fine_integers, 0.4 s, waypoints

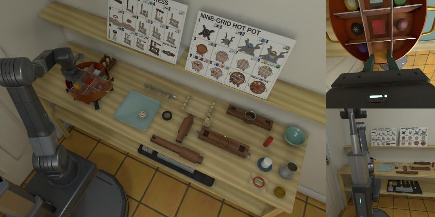R 481 178 196, 0 0 -100, 0 -100 0, 36. Base. Camera -96 -641 1336, 48 24 -85, 44 -90 0
48125,17787,19608,-31416,42,-48,3616,0,0,0

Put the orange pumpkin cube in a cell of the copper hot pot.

48167,17750,15718,-31458,40,77,3147,-4,8,2
